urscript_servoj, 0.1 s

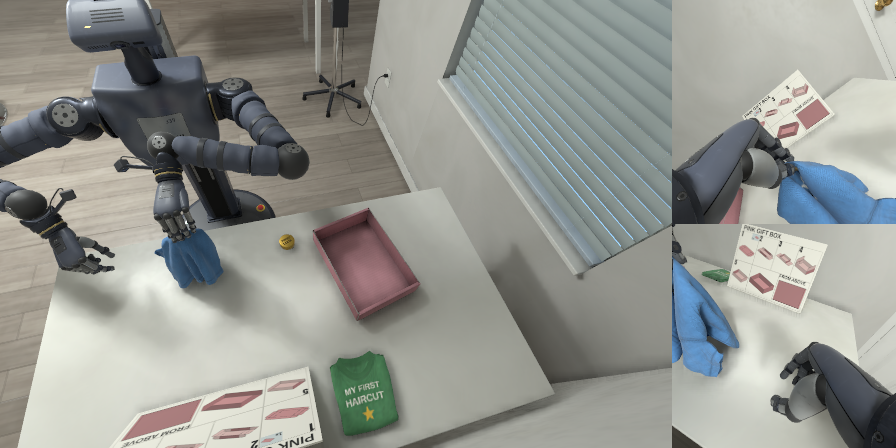R joints 52 78 -53 134 66 -53 62, 445 -204 869, -1 42 -91, 100 9 3, 15, tips 14 26 124, 15 68 125, 7 44 74, -10 40 66, -21 39 59. L joints 92 23 -78 129 36 -107 89, 490 18 990, 43 -2 -90, -90 3 -43, 0, tips 15 -37 125, 21 -51 126, 3 -48 125, -12 -47 122, -28 -49 109. Torso joints 555. Base. Camera 955 269 1677, -50 18 -85, 27 96 5
servoj([0.8996, 1.3630, -0.9227, 2.3406, 1.1570, -0.9166, 1.0817]) # right
rq_move(214) # right
set_thumb([0.014, 0.026, 0.124]) # right
set_index([0.015, 0.068, 0.125]) # right
set_middle([0.007, 0.044, 0.074]) # right
set_ring([-0.010, 0.040, 0.066]) # right
set_little([-0.021, 0.039, 0.059]) # right
servoj([1.6036, 0.4095, -1.3574, 2.2518, 0.6243, -1.8652, 1.5518]) # left
rq_move(255) # left
set_thumb([0.015, -0.037, 0.125]) # left
set_index([0.021, -0.051, 0.126]) # left
set_middle([0.003, -0.048, 0.125]) # left
set_ring([-0.012, -0.047, 0.122]) # left
set_little([-0.028, -0.049, 0.109]) # left
set_torso([0.555])
set_base([0.000, 0.000, 0.0000])

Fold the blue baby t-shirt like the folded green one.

servoj([0.9010, 1.3640, -0.9215, 2.3420, 1.1581, -0.9176, 1.0821]) # right
set_thumb([0.015, 0.025, 0.125]) # right
set_index([0.015, 0.067, 0.125]) # right
set_middle([0.007, 0.044, 0.075]) # right
set_little([-0.021, 0.039, 0.060]) # right
servoj([1.6885, 0.4667, -1.3884, 2.2902, 0.6741, -1.8516, 1.5836]) # left
set_thumb([0.019, -0.068, 0.110]) # left
set_index([0.019, -0.033, 0.118]) # left
set_middle([0.005, -0.041, 0.121]) # left
set_base([0.000, 0.000, 0.0003])
